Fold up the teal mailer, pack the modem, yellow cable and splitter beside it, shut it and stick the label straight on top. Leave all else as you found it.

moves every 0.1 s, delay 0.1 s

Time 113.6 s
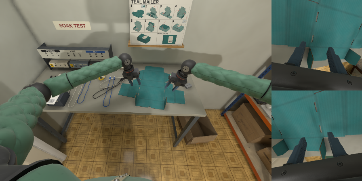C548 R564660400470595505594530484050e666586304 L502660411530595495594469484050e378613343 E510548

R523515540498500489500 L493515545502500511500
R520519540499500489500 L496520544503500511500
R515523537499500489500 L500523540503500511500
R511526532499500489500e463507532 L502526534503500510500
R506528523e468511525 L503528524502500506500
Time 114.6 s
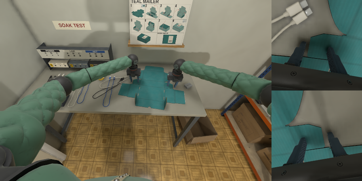C548 R576683427493600501598507484050e645590323 L499683440508600498598492483050e401613355 E510548

hold
L501501499500500500500
R499500499
R496500500 L503501499
R492500500 L506501498
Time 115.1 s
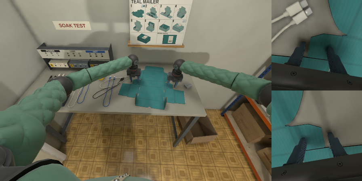C548 R576683427494600501598506484050e645591324 L499683440507600499598493483050e402613356 E510548

R490500501 L508501498
R491500500 L508500498e513500504
R494497500501500501500 L506497498
R496493500 L504494498
R495488499501500502500 L505489498
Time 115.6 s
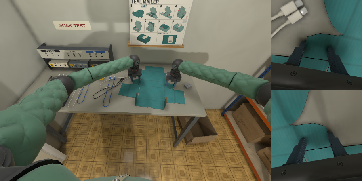C548 R573683427494600501598506483051e643591324 L501683440506600499598494483052e404612356 E510548

R494485499501500503500 L505485497500500497500
R492482499501500505500 L507482496499500494500
R489480500502500508500 L509481496499501492500
R485478502502500511500 L514479496498501489500
R482480502502500512476e497505501 L518479495498500488476
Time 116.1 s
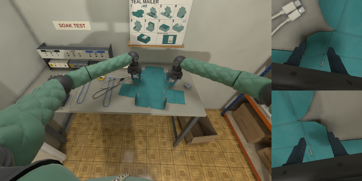C548 R571675428487599503598513483052e646589323 L503675440513599498598487483052e401611356 E510548

R480484503503499514500e497508500 L520485495497500486500
R479491503503499516500 L520491495497500484500
R475498504503500516500 L525499494497500484500
R470508504503500516500 L530508493496501485500
R470515505502500515500 L531515492496501486500e517521494
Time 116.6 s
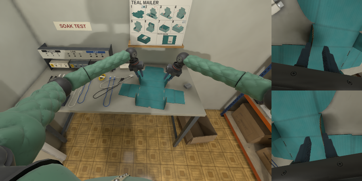C548 R562666431464593507592536485027e648592323 L513666440536593495592463484027e401614356 E510548

R472521504502500513500 L528521493497500487500e516522493
R477526503502500509500 L522527494498499490500e516521493
R480514502502500506500 L519515494499500493500e516515496
R488511498502500503500 L511511494
R492513496 L506512494
